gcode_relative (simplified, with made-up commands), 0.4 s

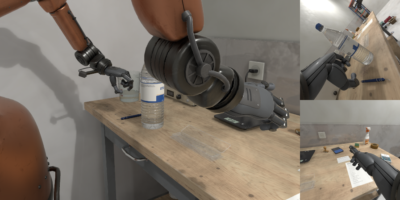R 497 -279 1007, 47 56 -68, 78 -63 2, 0, tips 54 80 67, 20 68 88, 4 71 93, -11 66 89. L 533 300 919, 27 -26 -93, -52 77 -37, 13, tips 14 -21 91, 14 -58 91, 5 -36 62, -9 -34 56. Camera 129 -586 1167, 48 83 -27, 87 -50 -1

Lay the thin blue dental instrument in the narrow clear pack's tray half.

T2 G91 G1 X11.0 Y-5.8 Z-25.9 A9.1 B-1.9 C-13.4 S13.5
